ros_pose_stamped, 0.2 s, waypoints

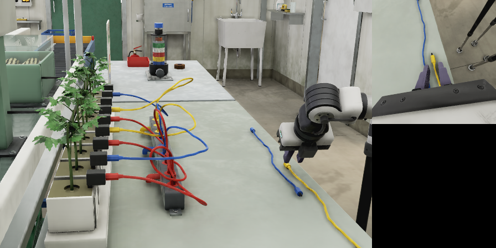R 611 92 43, -19 -62 -76, -96 28 1, 22. Base. Camera 1233 958 432, -35 -89 -29, -93 36 2
pose: {position: {x: 0.6114, y: 0.0923, z: 0.0428}, orientation: {x: 0.565, y: -0.749, z: 0.204, w: 0.280}}
gripper: {position: 0.0220}
base: {forward: 0.0000, left: 0.0000, turn_left: 0.000}

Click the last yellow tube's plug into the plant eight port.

pose: {position: {x: 0.6112, y: 0.0908, z: 0.0408}, orientation: {x: 0.569, y: -0.747, z: 0.205, w: 0.278}}
base: {forward: -0.0001, left: 0.0001, turn_left: 0.000}
